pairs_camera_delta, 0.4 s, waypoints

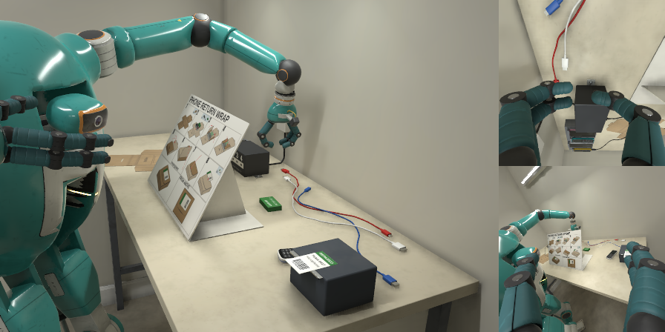R -238 -52 562, 53 -18 83, 79 44 -42, 126, tips 0 -75 146, 12 74 147, -12 74 147. L 84 -58 1354, -10 86 50, -92 11 -38, 25, tips 0 22 129, 12 -20 131, -12 -20 131. Base. Camera 497, 1 -95 -32

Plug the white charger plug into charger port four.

R: position x=+0 y=+0 z=+0 | L: position x=+37 y=+60 z=+22 rotation rx=-4.1 ry=-1.2 rz=-1.7 grip=-1 thumb thumb_x=+0 thumb_y=+0 thumb_z=+0 index index_x=+0 index_y=+0 index_z=+0 middle middle_x=+0 middle_y=+0 middle_z=+0 | base forward=+0 left=+0 turn_left=+0.0
